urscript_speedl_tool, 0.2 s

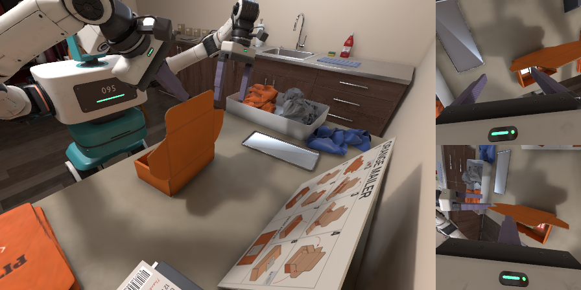R -86 185 485, 36 76 54, -42 64 -64, 0. L 51 259 674, -14 97 -21, -68 -25 -69, 126. Base. Camera 495, 1 57 82, 100 -2 0

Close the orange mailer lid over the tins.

speedl(in_tool([-0.055, 0.014, 0.015, 0.00, 0.00, 0.00]), a=5) # right
rq_move(255) # right
speedl(in_tool([0.000, 0.000, 0.000, 0.00, 0.00, 0.00]), a=5) # left
rq_move(4) # left
set_base([0.000, 0.000, 0.00])
